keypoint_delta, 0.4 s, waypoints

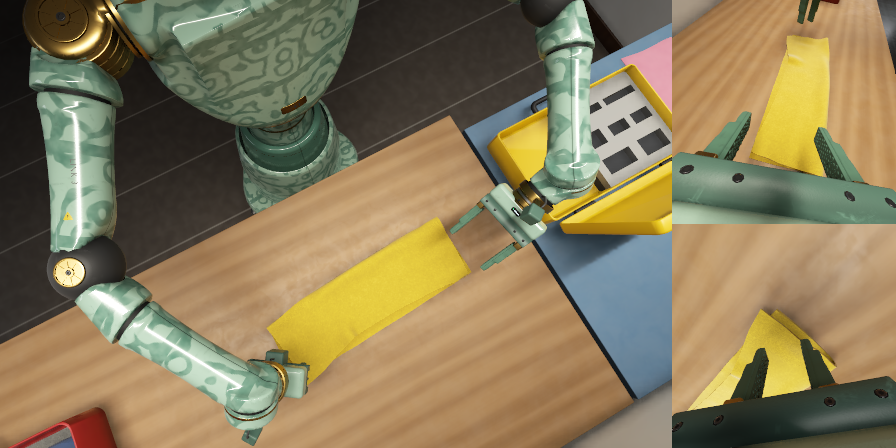R -96 798 -128, 14 99 2, -99 14 8, 41. L 258 734 105, -61 60 -51, -58 10 81, 78. Base. Camera 874, -1 98 20, 100 1 0

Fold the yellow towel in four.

R498513509500500521492500490 L472502502468459503484466482 B500500500
